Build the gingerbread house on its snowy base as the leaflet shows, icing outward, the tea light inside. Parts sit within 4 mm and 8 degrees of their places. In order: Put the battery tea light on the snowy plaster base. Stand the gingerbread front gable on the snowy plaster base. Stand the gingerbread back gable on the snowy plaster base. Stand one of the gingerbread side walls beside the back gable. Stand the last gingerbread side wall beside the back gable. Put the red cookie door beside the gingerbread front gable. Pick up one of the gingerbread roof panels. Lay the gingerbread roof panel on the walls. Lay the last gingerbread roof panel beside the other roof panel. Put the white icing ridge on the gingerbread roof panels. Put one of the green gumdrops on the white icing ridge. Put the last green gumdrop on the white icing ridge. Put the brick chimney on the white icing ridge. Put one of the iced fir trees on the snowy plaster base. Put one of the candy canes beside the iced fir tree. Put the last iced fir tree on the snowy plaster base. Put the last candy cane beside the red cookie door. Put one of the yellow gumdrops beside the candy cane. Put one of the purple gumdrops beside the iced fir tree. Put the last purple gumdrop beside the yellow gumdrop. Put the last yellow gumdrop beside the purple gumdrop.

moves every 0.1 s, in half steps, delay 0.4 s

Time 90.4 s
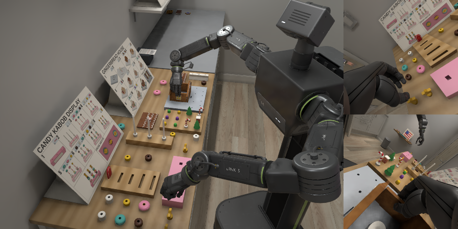C539 R506726581502599487488487402003t513532604i517548606m503547605r492534556l482533550e568651596 L497703397500600501600500493017t513475604i520445605m505446605r492466556l482467550e578631356

Rt500498500i499503500m499503500
Rt500494500i501506500m501505500
Rt500495500i502504499m502504500
Rt500497500i503502499
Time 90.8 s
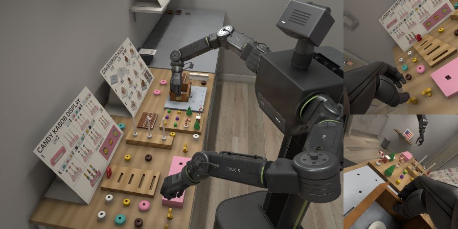C539 R506726581502599487488487402007t513530604i517550606m503549605r492534556l482533550e568651596 L497703397500600501600500493017t513475604i520445605m505446605r492466556l482467550e578631356

R501496497m502501500
R502488499e499492503
R502474499
R501460497i500499500
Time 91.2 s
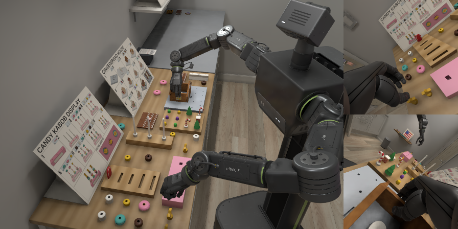C539 R506727581502599487488487402016t513525604i518555605m504554605r492534556l482533550e568651596 L497703398500600501600500493017t513475604i520445605m505446605r492466556l482467550e578631356

R497448492501500502500
R495448485501500504500e519494506
R493454479502500506500e516490505
R496470482
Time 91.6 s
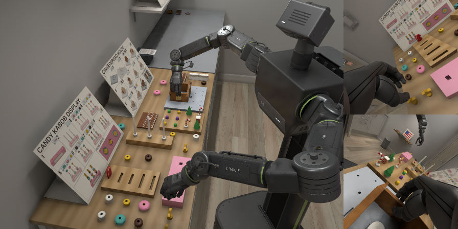C539 R506724581502599487488487402017t513525604i520555605m505554605r492534556l482533550e568651596 L497703397500600501600500493017t513475604i520445605m505446605r492466556l482467550e578631356

hold
hold
hold
hold
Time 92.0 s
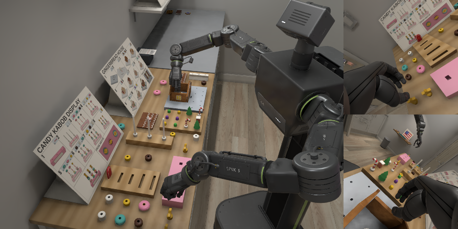C539 R504716579500599488488488401017t513525604i520554605m505554605r492534556l482533550e572650597 L497703397500600501600500493017t513475604i520445605m505446605r492466556l482467550e578631356

Rt499497501i500505501m500498499
Rt499487502i499516502m499489490
Rt500475501i496526501m499484475
Rt501470499i496528498m500486465
Rt501477497i495519496m501494473
Ri496509497m501500484
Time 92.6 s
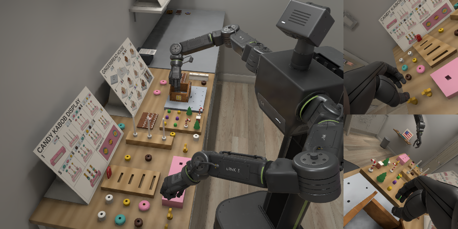C539 R504715578500599488488488401018t513524604i520555605m505554605r492534556l482533550e573650597 L497703398500600501600500493017t513475604i520445605m505446605r492466556l482467550e578631356

Rm500500493
hold
hold
R495490479499502504500t499509501i500495501 L509494476500490500500
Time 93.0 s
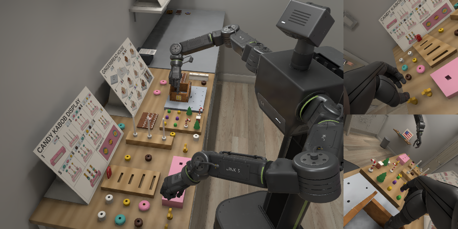C539 R504715578500599488488488401054t513494605i515586605m505536570r492534556l482533550e573650597 L497703397500600501600500493017t513475604i520445605m505446605r492466556l482467550e578631356

R487482456501502508500t499515501i500490501 L517486450500476500500
R473470422503502514500t500515501i500488501 L528474410500456500500
R464460396507502519500t500512500i500486500 L537466379500442500500
R455454376506504523500t500504500i500494501r500500499 L541462361500434500500
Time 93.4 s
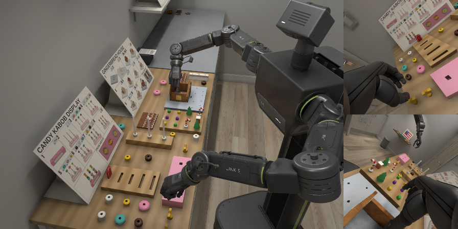C539 R504715578500599488488488401061t513490603i513589604m505536563r492534556l482533550e573650597 L497703397500600501600500493017t513475604i520445605m505446605r492466556l482467550e578631356

R450454367507504525500t501518498i501482499m500500498r500500498l501500498 L541462361498434501500
R446456362505504528500t500503500i500496500m501500500r500500499l501500500 L536466384498442501500
R445458360505504528500t501512499i501489499m500500499l500500499 L527474412498456501500
R445458360505504528500t500495500i500504500m500500501r500500501l500500501 L517484450499474498500
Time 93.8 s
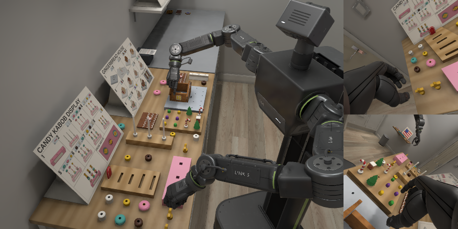C539 R500711567493599490488489401037t513506605i513575605m505536563r492534556l482533550e573650597 L500700385500600501599500514017t513475604i520445605m505446605r492466556l482467550e586631352

R447462358505504528500
R445464358507504527500i499505500
R444468356505504528500e404470449
R444470356505504528500e396466437 L502500499
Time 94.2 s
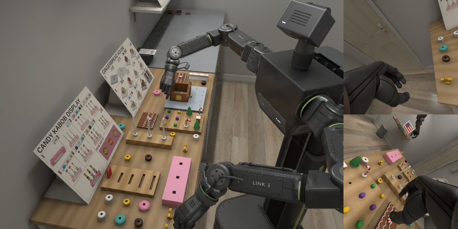C539 R489704545478597495487492401022t513516604i513564605m505536562r492534555l482533550e567648596 L506694364499600501588500547017t513475604i520445605m505446605r492466556l482467550e596632348

R444474356506504530500e394462425 L502500499
R444480356508504529500e393466412
R442482357508504529500
R442490355506504530500
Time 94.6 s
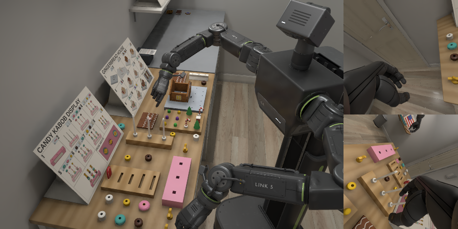C539 R479698521464593500486495401027t513512604i513567605m505536563r492534556l482533550e553644590 L507693361500600500586500551017t513475604i520445605m505446605r492466556l482467550e597632348

R440498356506504530500
R440506356506504530500
R438516358506504530500
R440532362505504528500
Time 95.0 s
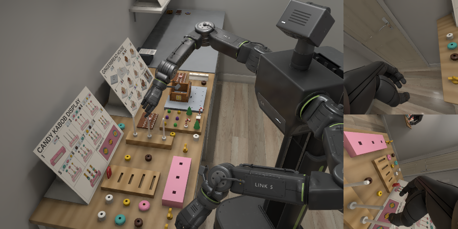C539 R468694497450586506484497401028t513511604i512567605m505536563r492534556l482533550e535638576 L507693361500600500586500551017t513475604i520445605m505446605r492466556l482467550e597632348

R440550368507504527500
R442574382507504525500
R446594400506504523500e483584366
R458612428504502518500e500592390
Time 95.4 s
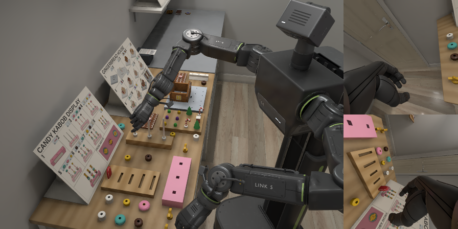C539 R457695473437577510482499402028t513511604i512567605m505536563r492534556l482533550e520641556 L507693361500600500586500551017t513475604i520445605m505446605r492466556l482467550e597632348

R467618454503502514500e511592409
R475602481e516578437
R476574498500500506500e513556453
R483540506
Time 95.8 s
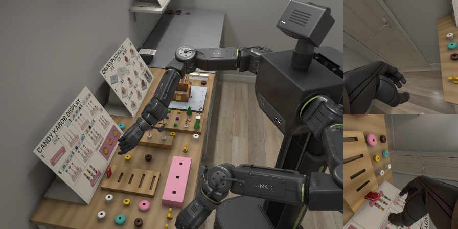C539 R446705452427567515480500402028t513511604i512567605m505536563r492534556l482533550e513652532 L507693361500600500586500551017t513475604i520445605m505446605r492466556l482467550e597632347

R491518505
hold
hold
hold
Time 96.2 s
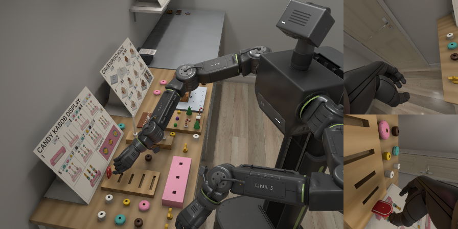C539 R440723446423562516480500402028t513511604i512567605m505536563r492534556l482533550e515665520 L507693361500600500586500551017t513475604i520445605m505446605r492466556l482467550e597632347

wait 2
R502500506 L499496504
hold
R502500506
L501498504
hold
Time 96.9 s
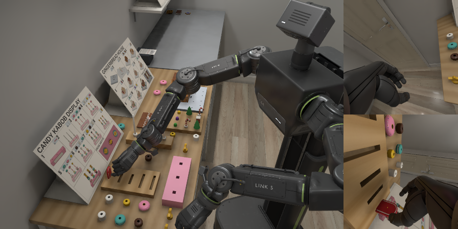C539 R439725446423562516480500402028t513511604i512567605m505536563r492534556l482533550e515666518 L507693361500600500586500551017t513475604i520445605m505446605r492466556l482467550e597632347

hold
R494506506
R484514508
R476520510499500498500
R475520508
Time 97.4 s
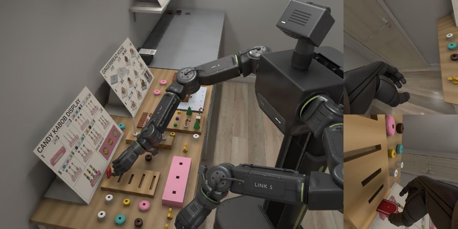C539 R439725446423562516480500402028t513511604i512567605m505536563r492534556l482533550e515667519 L507693361500600500586500551017t513475604i520445605m505446605r492466556l482467550e597632348

R475518508
R481514507
R487508506
hold
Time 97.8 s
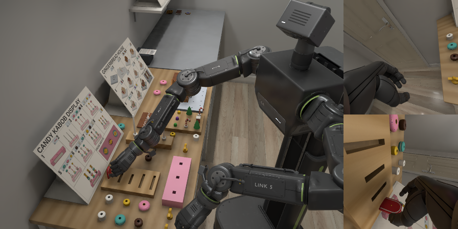C539 R436728447423562516480500402028t513511604i512567605m505536563r492534556l482533550e516668517 L507693361500600500586500551017t513475604i520445605m505446605r492466556l482467550e597632348

hold
hold
hold
hold
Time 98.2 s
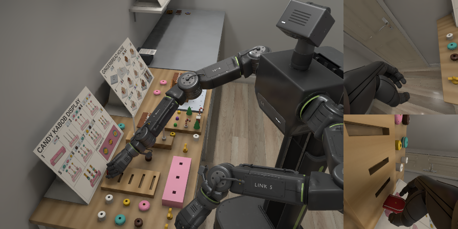C539 R432730448423562516480500402028t513511604i512567605m505536563r492534556l482533550e516669513 L507693361500600500586500551017t513475604i520445605m505446605r492466556l482467550e597632348

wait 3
Rt499506500i500495500
hold
Rt500505500i500495500
Rt500504500i500495500
R505500502t500503500
Rt500499500i500499500
Rt501505499i501494499m500500499r500500499l500500499
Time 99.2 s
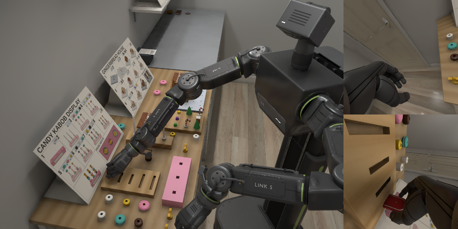C539 R432731448423562516480500402021t512516604i512563605m505536563r492534556l482533550e517669512 L507693361500600500586500551017t513475604i520445605m505446605r492466556l482467550e597632348

Rt501511498i501489498m500500497r500500497l500500498
R501498504t502515497i502486497
Rm500500497l501500498
R503492503t502515497i502485497m500500497r500500498l501500498
R503480503t501515497r500500498
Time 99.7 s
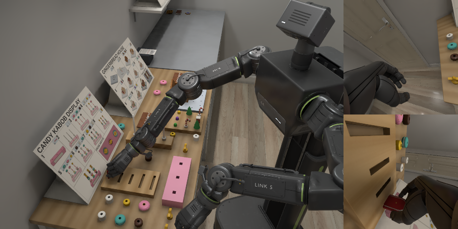C539 R432731448423562516480500402019t512517604i513561605m505536562r492534555l482533550e517669512 L507693361500600500586500551017t513475604i520445605m505446605r492466556l482467550e597632348

R503468503m500500497r500500498l500500498
R503458501i502485496r500500498l500500498
R503444501498504494500
R501426502493510486500m500500498r500500498l500500498
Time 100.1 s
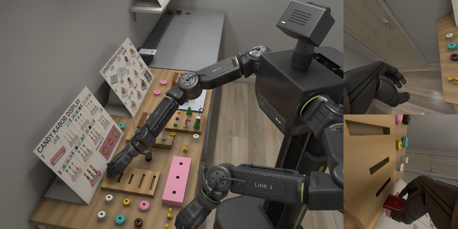C539 R432731448423562516480500402017t513518604i513560605m505536558r492534552l483533547e516669513 L507693361500600500586500551017t513475604i520445605m505446605r492466556l482467550e597632348

R499404503487516475500
R499384503482522466500
R499384503481524464500m500501499r500501499l500501499
R501404502484522467500
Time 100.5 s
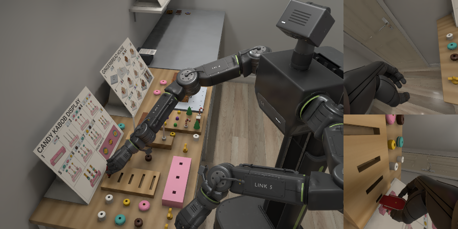C539 R432724448424563516479500402017t513519604i513560606m505536556r492533550l482533545e515665515 L507693361500600500586500551017t513475604i520445605m505446605r492466556l482467550e597632348

R503436501487514475500e499460492
R503466501
Rt502515496m500501499r499501499l500501499
hold
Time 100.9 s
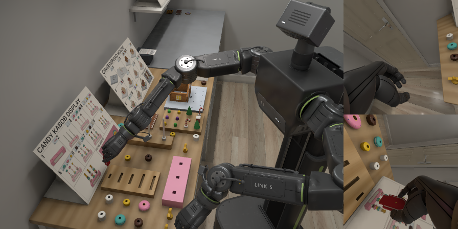C539 R432707448437576518468496405017t513518604i514560605m505537554r492534548l482533544e512649516 L507693361500600500586500551017t513475604i520445605m505446605r492466556l482467550e597632348

hold
B500499499
B497493491
B491482476
